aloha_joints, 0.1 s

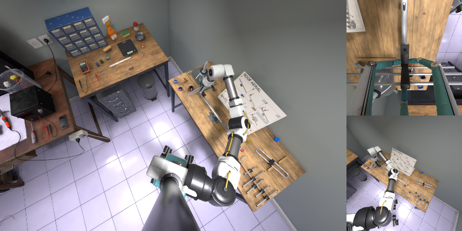R joints 76 14 -56 57 -118 94 105, 704 4 118, 11 14 -98, -36 93 9, 19, tips 0 -16 199, 16 10 199, -11 7 198. Torso joints 335. Base. Camera 73 15 1034, 33 13 -93, 36 -93 0
[1.328, 0.236, -0.984, 1.003, -2.057, 1.645, 1.832, 0.11, 0.000, -0.016, 0.199, 0.016, 0.010, 0.199, -0.011, 0.007, 0.198, 0.335, 0.000, 0.000, 0.000]

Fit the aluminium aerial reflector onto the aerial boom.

[1.345, 0.208, -1.003, 0.944, -2.065, 1.671, 1.815, 0.02, 0.000, -0.003, 0.194, -0.001, -0.005, 0.191, -0.002, 0.001, 0.195, 0.335, 0.000, 0.000, 0.000]
